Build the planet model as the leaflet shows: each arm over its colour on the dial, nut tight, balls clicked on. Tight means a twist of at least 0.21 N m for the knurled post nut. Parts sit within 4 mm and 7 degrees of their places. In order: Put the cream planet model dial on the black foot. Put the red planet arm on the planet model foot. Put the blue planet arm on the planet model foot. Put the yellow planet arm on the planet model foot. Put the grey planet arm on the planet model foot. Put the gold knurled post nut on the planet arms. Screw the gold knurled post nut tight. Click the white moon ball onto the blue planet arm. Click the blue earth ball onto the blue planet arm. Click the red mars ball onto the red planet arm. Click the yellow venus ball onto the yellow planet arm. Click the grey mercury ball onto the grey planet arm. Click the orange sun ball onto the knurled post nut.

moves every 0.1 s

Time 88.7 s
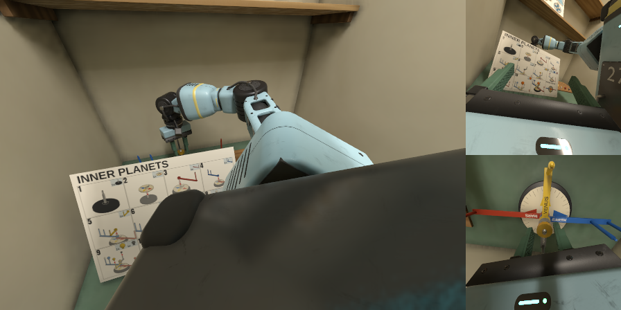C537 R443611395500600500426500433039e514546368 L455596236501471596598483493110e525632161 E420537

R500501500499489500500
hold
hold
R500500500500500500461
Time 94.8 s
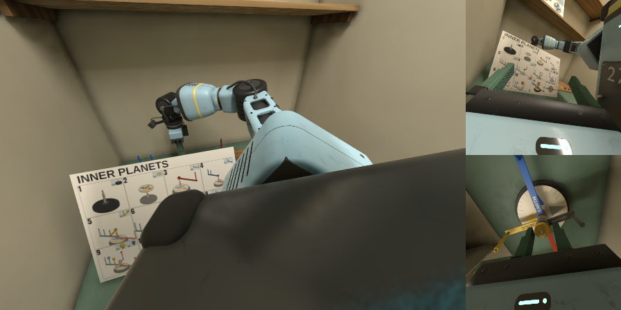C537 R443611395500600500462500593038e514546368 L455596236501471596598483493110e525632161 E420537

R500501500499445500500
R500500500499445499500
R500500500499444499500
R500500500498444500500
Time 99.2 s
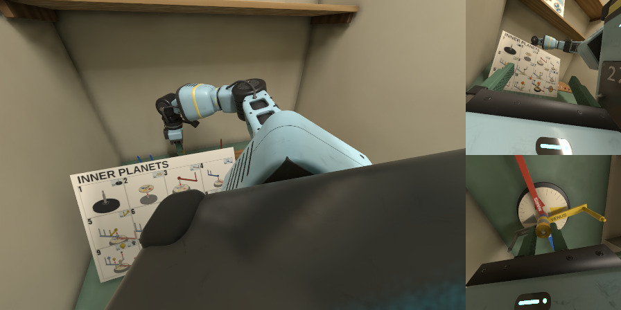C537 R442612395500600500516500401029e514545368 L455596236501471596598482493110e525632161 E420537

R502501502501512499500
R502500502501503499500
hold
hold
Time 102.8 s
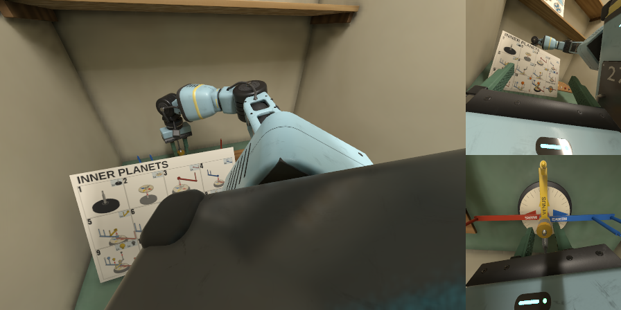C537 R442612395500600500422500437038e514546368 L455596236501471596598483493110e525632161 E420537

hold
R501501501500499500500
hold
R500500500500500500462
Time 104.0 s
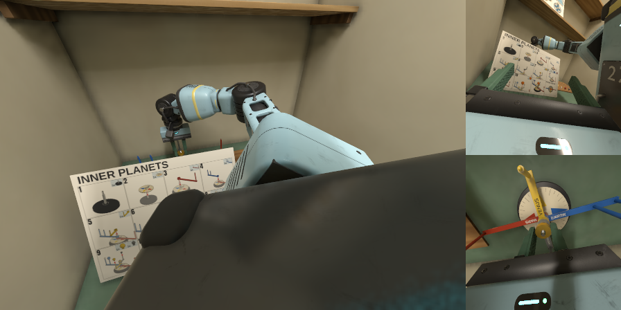C537 R442613395500600499403500476029e514546368 L455596236501471596598483493110e525632161 E420537

R501500502502557500500
R501500502502556500500e502501499
R501500502502556500500
R501500502502556500500
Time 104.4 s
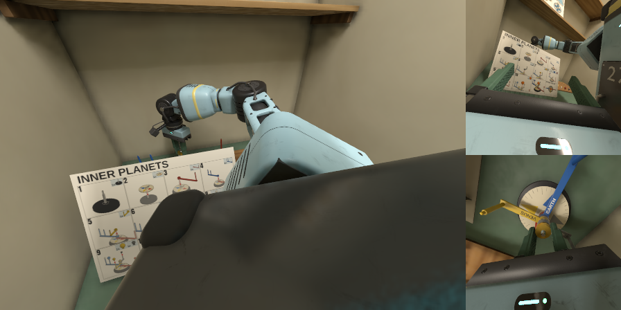C537 R442612395500600499417500556029e514546368 L455596236501471596598482493110e525632161 E420537

R501500502502557500500
R501500502502557500500e501502500 Le500499500
R501500502502556500500
R501500502502556500500
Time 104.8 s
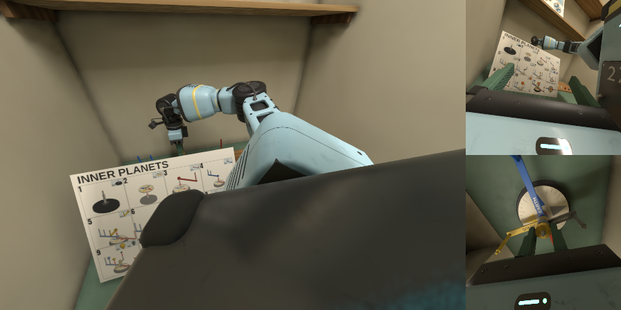C537 R442613395500600499486501599029e514546368 L455596236501471596598483493110e525632161 E420537

R500500502502557500500
R500500502502557500500
R501500502503556500500
R501500503503556500500e501502500 Le500499500
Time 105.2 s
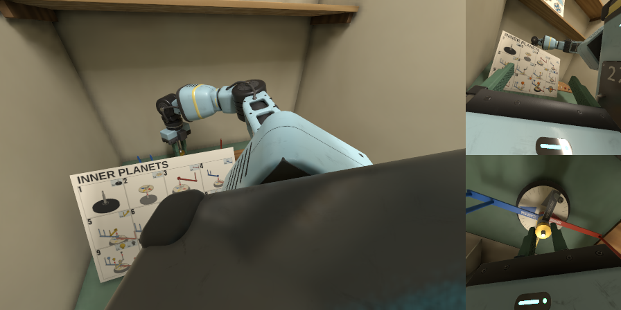C537 R442613395499600499564501577029e514545368 L455596236501471596598482493110e525632161 E420537

R501500503502557500500
R501500503502557499500
R501500503502556499500
R501500503502556499500
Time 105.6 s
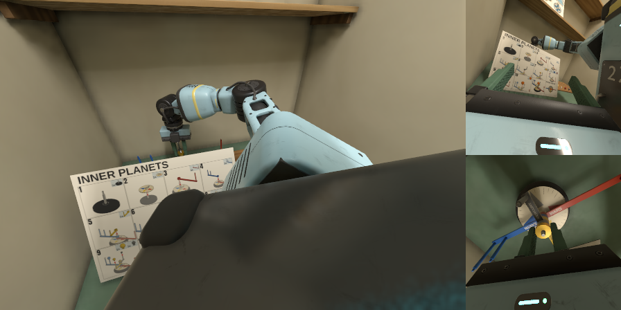C537 R442613395499600499600501503029e514546368 L455596236501471596598482493110e525632162 E420537

R501500503502557499500e500501501
R501500503502557499500
R501500503502556499500
R501500503502556500500
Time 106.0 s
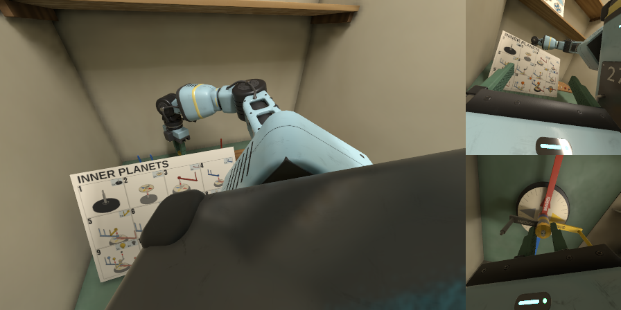C537 R442612395500600499570500428029e514545368 L455596236501471596598482493110e525632162 E420537

R502500503502557500500
R502500502502553500500e501502500 Le500499500
R502500502502533499500
R502500502501512499500
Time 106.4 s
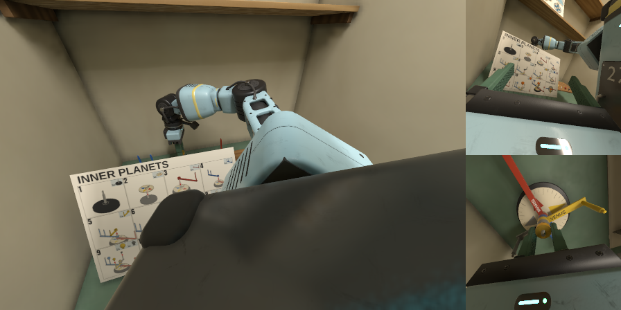C537 R442613395500600499508499400029e514545368 L455596236501471596598483493110e525632161 E420537

hold
R502500502501501500500
hold
hold
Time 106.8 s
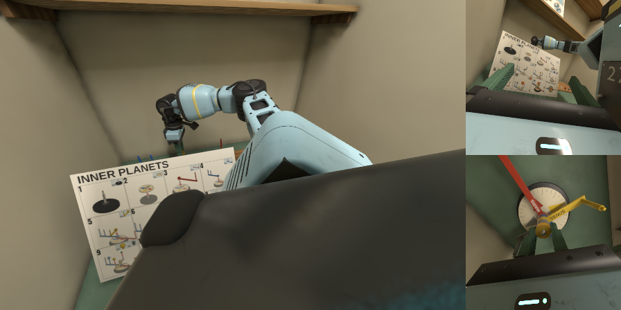C537 R442612395500600499506500400029e514545368 L455596236501471596598482493110e525632161 E420537

R502500502501501499510
R502500502501501499509
hold
hold
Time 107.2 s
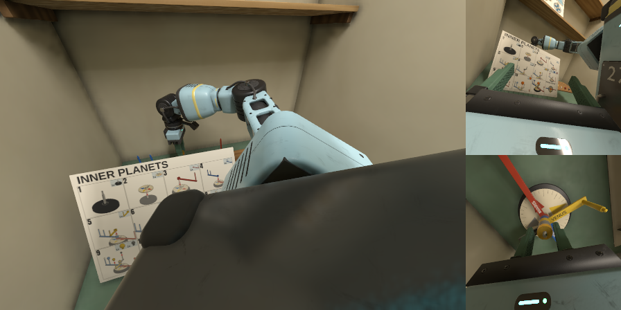C537 R443613395500600500505500400038e514545368 L455596236501471596598483493110e525632161 E420537

R499500500500496500500
R499500500499476500500
R500500500499456500500
R500500500499447500500
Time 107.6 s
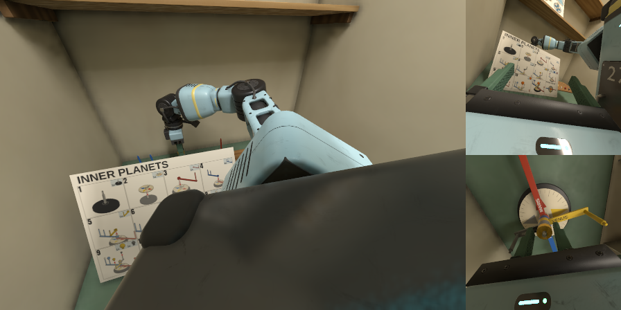C537 R443613395500600500539500408038e514545368 L455596236501471596598482493110e525632161 E420537

R500500500499445500500
R500500500499444500500e501502501
R500500500499445499500
R500500500499445499500
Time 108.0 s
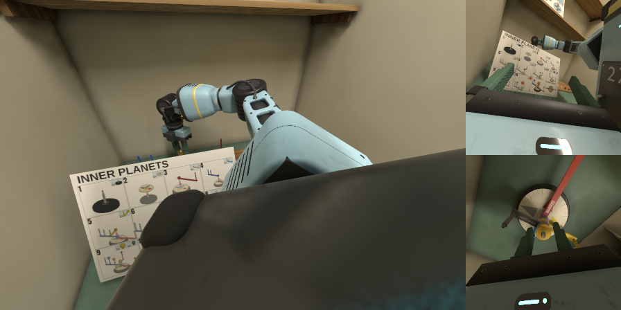C537 R443612395500600500594500466038e514545368 L455596236501471596598482493110e525632161 E420537

R499499500499445500500
R500500500499445500500e502503501 Le500499500
R500500500499444500500
R501501500499444500500
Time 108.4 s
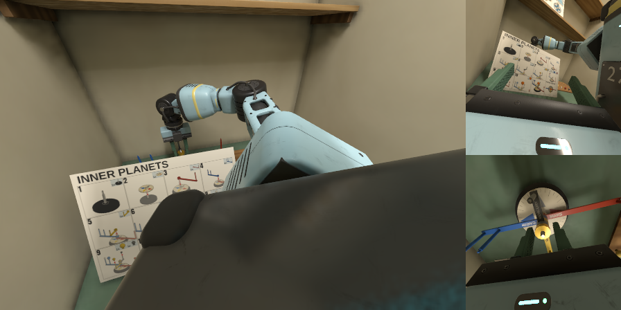C537 R442612395500600500588500548038e514546368 L455596236502471596598483493110e525632161 E420537

R500500500499445500500
R500500500499445500500
R500500500499445500500
R500500500499445499500e500503500 Le500499500
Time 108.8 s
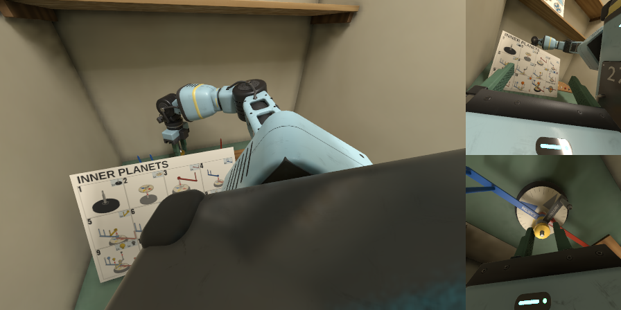C537 R443612395500600500524500597038e514545368 L455596236501471596598482493110e525632161 E420537

R500500500499445499500
R500501500499444500500
R500500500499444500500
R501500500499445499500
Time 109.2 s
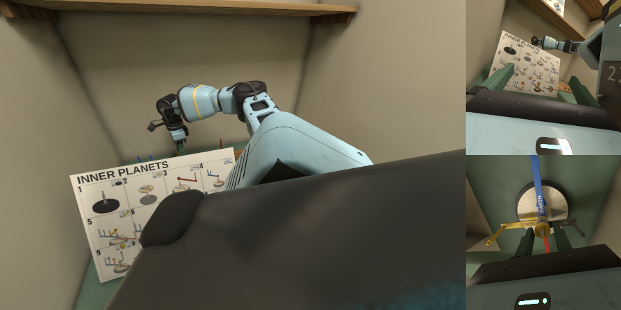C537 R442613395500600500444500583038e514546368 L455596236501471596598483493110e525632161 E420537

R500500500499445499500
R499500500499445500500e500503500 Le500499500
R500500500499445500500
R501500500499445499500
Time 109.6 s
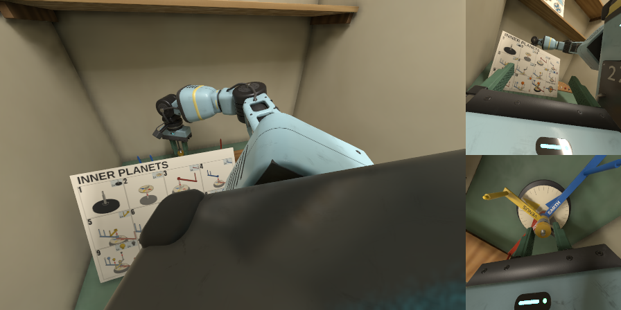C537 R442613395500600500401500514038e514547368 L455596236501471596598483493110e525632161 E420537

R500500500499444499500
R500500500498445499500
R500500500498449500500e500502499
R500499500499468500500
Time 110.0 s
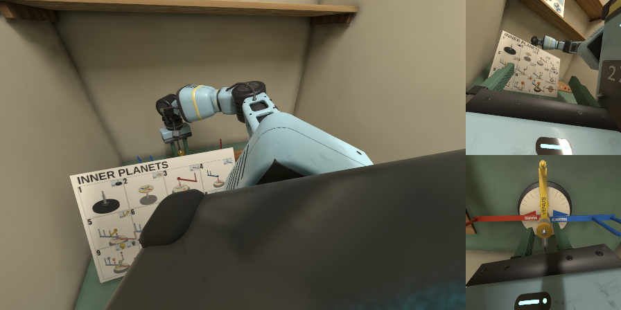C537 R442613395500600500422500438038e514547368 L455596236501471596598482493110e525632161 E420537

R500500501500488500500
hold
R500500500
R500500500500501500462
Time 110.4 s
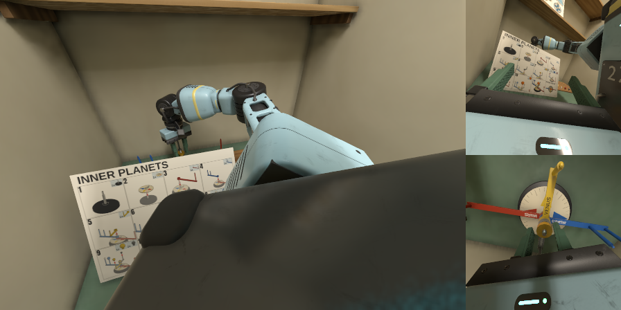C537 R442613395500600500429500430038e514547368 L455596236501471596598482493110e525632161 E420537

hold
hold
R502500501
R502500501501504500500
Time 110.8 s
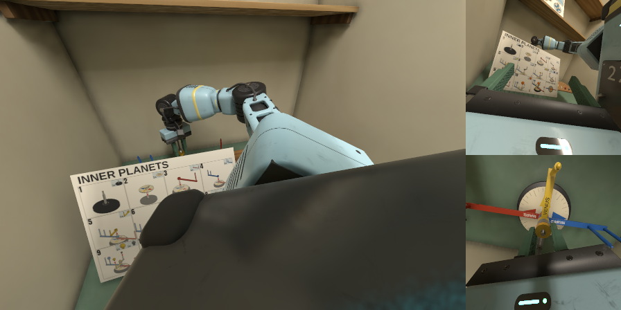C537 R442613395500600500429499430029e514547368 L455596236501471596598482493110e525632162 E420537

R502500501501523500500
R502500501501544500500
R502500501501554499500
R502500501501556499500e500501499
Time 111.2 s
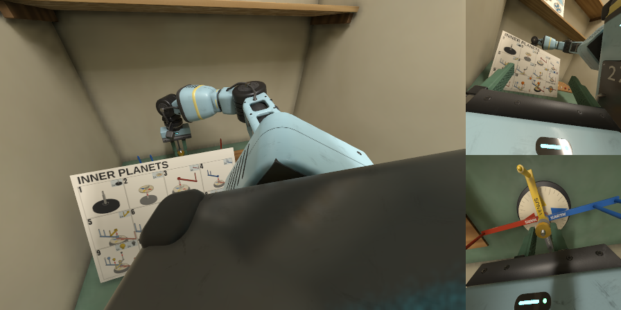C537 R442613395500600499403499476029e514546368 L455596236501471596598482493110e525632161 E420537

R501500501501556500500
R501500501502556500500
R501500501502556499500
R501500501501556500500
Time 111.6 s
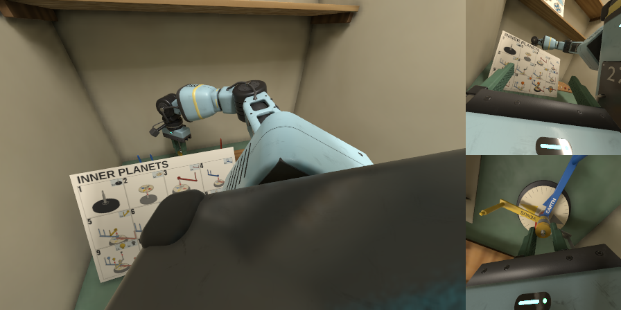C537 R442612395500600500417500556029e514546368 L455596236501471596598483493110e525632162 E420537

R501500501501556500500e501502500 Le500499500
R500500501502556500500
R500500502502556500500
R500500502502556500500
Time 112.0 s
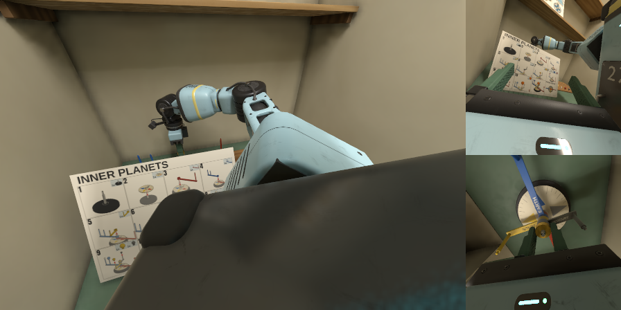C537 R442613395500600499486501599029e514546368 L455596236501471596598483493110e525632162 E420537

R500501502502556500500
R500501502502556500500e502501500
R500501503503556500500
R500501503503556500500
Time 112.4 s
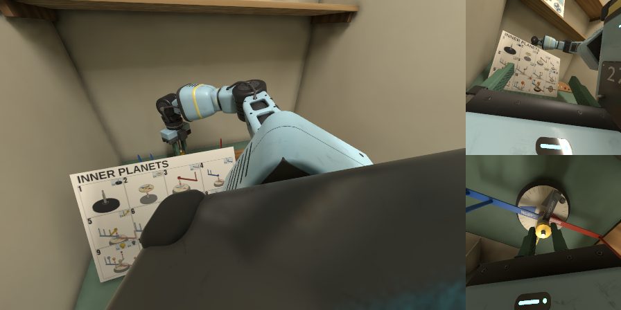C537 R443612395500600499564501577029e514545368 L455596236501471596598482493110e525632162 E420537

R500500503503556500500
R500500503502555500500e500501500 Le500499500
R501500503502550500500
R501500503502544499500
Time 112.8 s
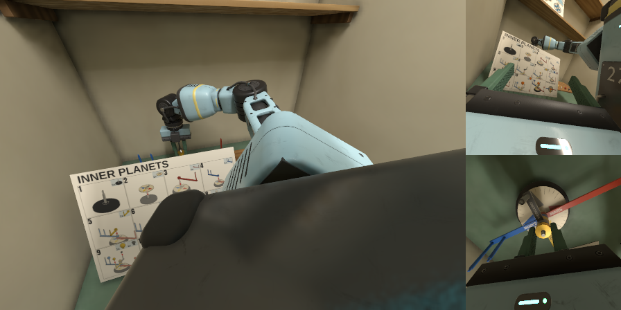C537 R442612395499600499600501509029e514546368 L455596236501471596598483493110e525632162 E420537

R501500502502537499500
R501500501501530500500
R501500500500517500500
hold
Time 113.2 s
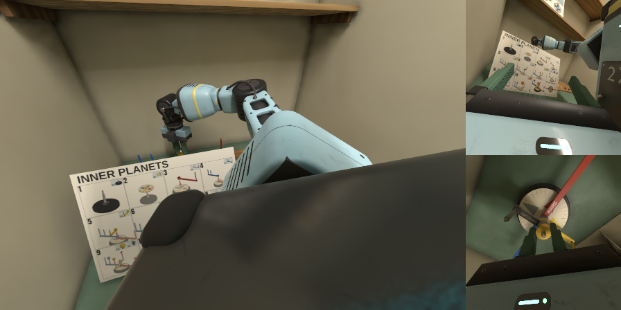C537 R443612395499600500594500466027e514545368 L455596236501471596598482493110e525632162 E420537

hold
R501500500501514499500
R501500500501525500500
R500500500500519500500
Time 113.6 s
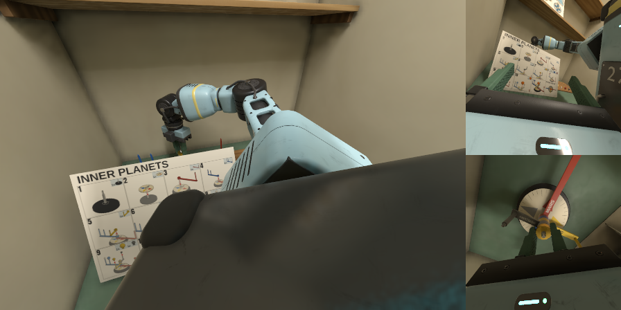C537 R443612395500600500586500449027e514545368 L455596236501471596598482493110e525632161 E420537

hold
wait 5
R499500501
hold
hold
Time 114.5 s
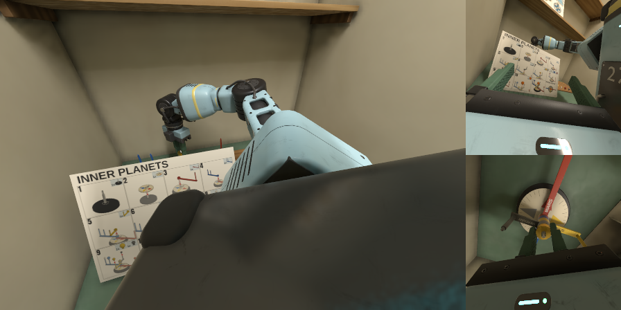C537 R442612395500600500583500444027e514545368 L455596236501471596598483493110e525632162 E420537

R499500501501514500500
R499500501501526500500e500503500 Le500499500
R499500501500520500500
R499500501500508500500
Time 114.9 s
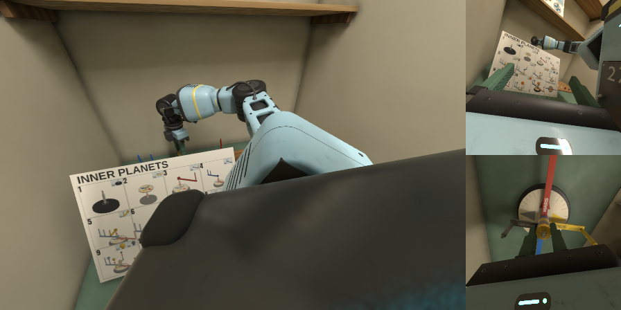C537 R442613395500600500569500427027e514546368 L455596236502471596598483493110e525632162 E420537

hold
hold
R499500501500502500515
hold
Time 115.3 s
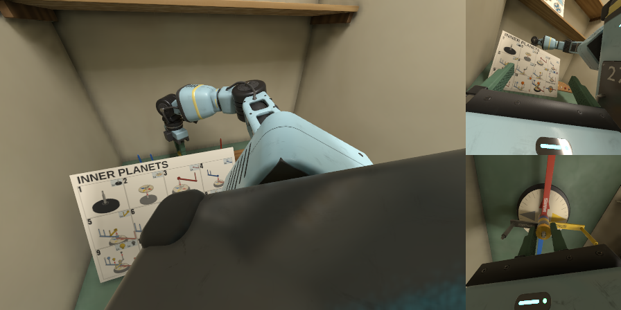C537 R442613395500600500567500426036e514546368 L455596236501471596598483493110e525632162 E420537

hold
hold
R501491500
R503476502501499500500
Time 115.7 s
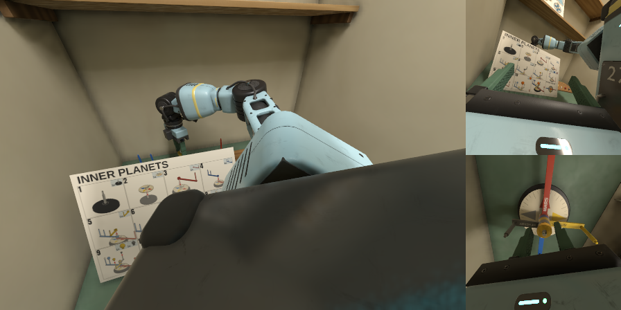C537 R443610395500600500567500426042e514545368 L455596236501471596598482493110e525632161 E420537

R513469508502496498500
R531474517503490496500
R544483523504486495490
R549490524505484494500
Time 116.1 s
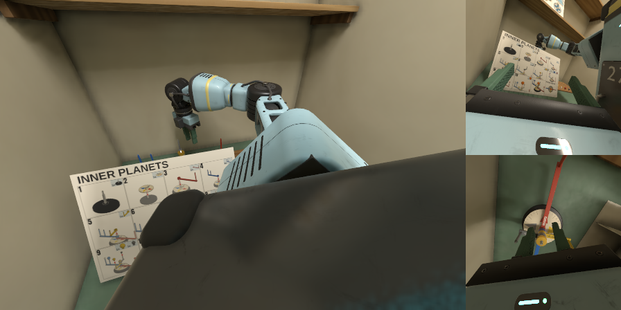C537 R457600403505600506578500437032e523547368 L455596236502471596598483493110e525632161 E420537

R549494522506483494500
R548496518507483495500e537526497
R546498514507483495500e538527493
R546500510507483495500e536527491
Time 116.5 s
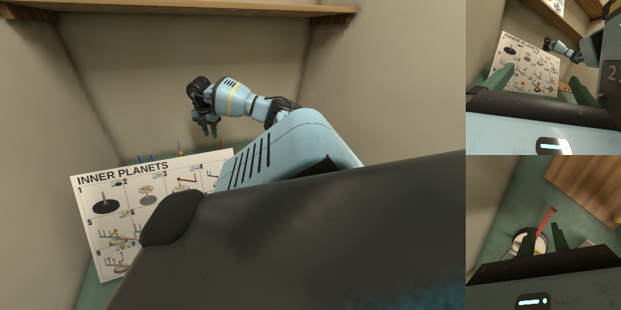C537 R477599411508598519591500459032e539558367 L455597236502471596598483493110e525632161 E420537

R545500507508483496500e538529487
R543499503508483497500
R541499499508483498500
R540500495508483498500
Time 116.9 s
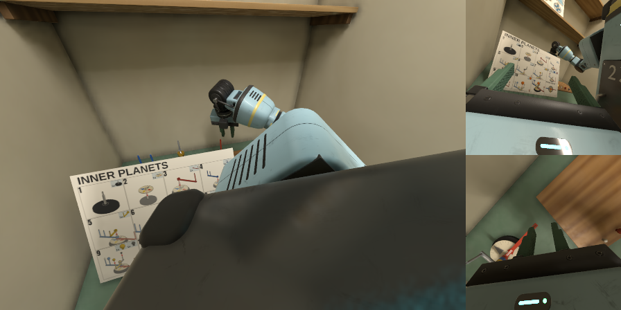C537 R496599412505594534599501484032e556571360 L455597236502471596598483493110e525632161 E420537

R539500491508483499500
R538499488508483499500
R537499484508483499500
R535500479507483500500
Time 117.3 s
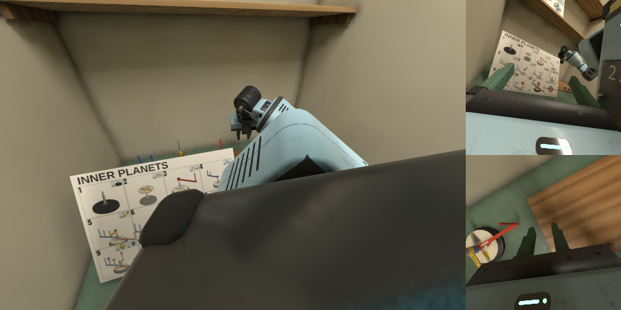C537 R513598406495589546599500510032e573581346 L455597236502471596598483493110e525632161 E420537

R534502475507483501500
R533504472508483502500
R531508468508483503500
R530514464507483503500
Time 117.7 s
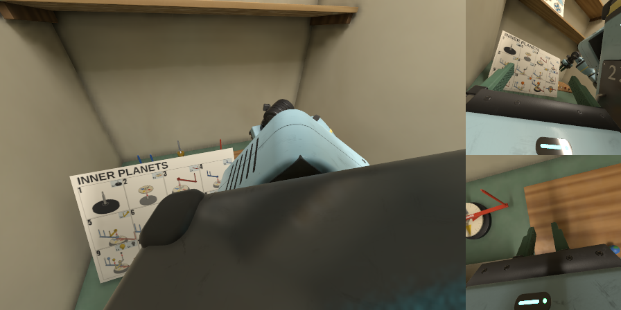C537 R527601393480582553594500535032e588590322 L455597236502471596598483493110e525632161 E420537

R528521462506484503500
R524528462506486503500
R519536467505488503500
R514544474503491502500
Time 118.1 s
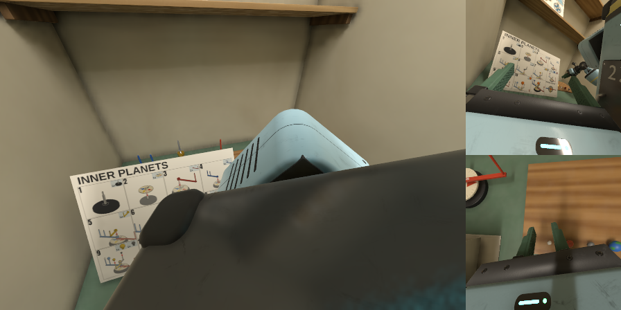C537 R536614378466576555585499553032e593598289 L455597236501471596598483493110e525632162 E420537

R509545483501494502500
R504539492
R501527497
R500512499
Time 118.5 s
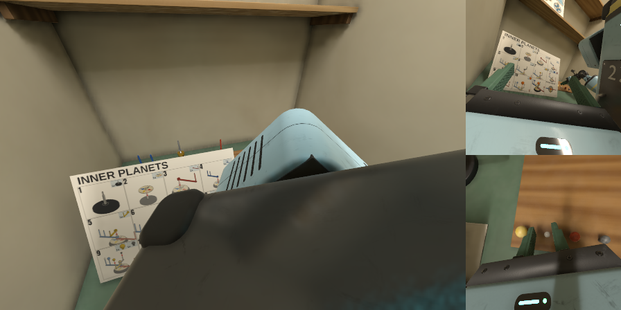C537 R538628375463575555583500556032e588604275 L455597236501471596598483493110e525632161 E420537

hold
hold
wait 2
R500500501e507492502
Re515481503
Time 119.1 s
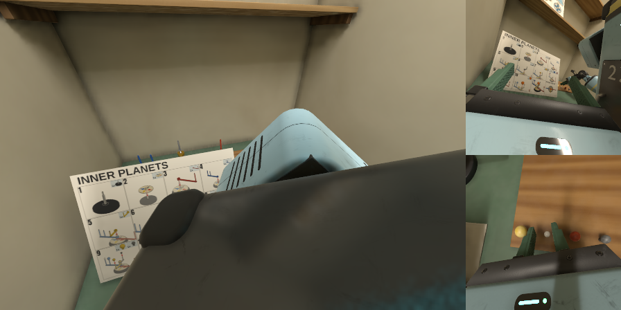C537 R538628375463575555583500556032e589602276 L455597236501471596598482493110e525632161 E420537

Re518475504
R501499500501500499500e518472505
Re516474505
hold
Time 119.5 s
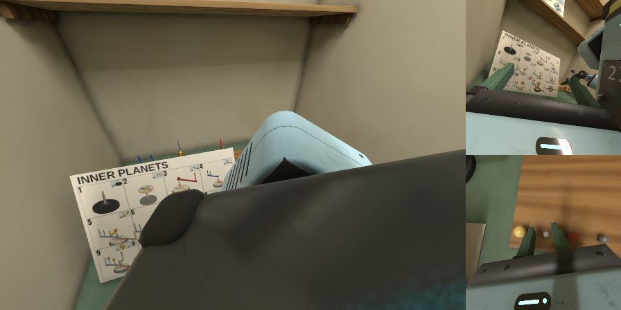C537 R538628375464575555583499556032e597591278 L455597236501471596598482493110e525632161 E420537

hold
R500501500
R501508500499500501500
R502515500
